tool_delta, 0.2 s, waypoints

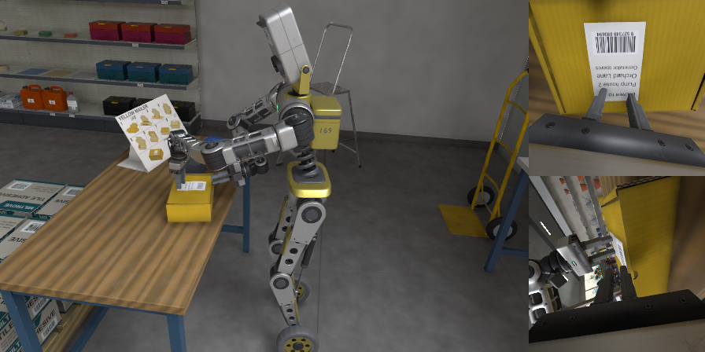R -190 811 1459, -95 23 -22, 24 97 1, 13. L -332 828 1448, -3 100 0, -19 -1 -98, 36. Base. Camera 1723, 1 48 88, 100 -3 0

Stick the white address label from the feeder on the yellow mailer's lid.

R539491489499499500500 L510498495500500501501 B500500500
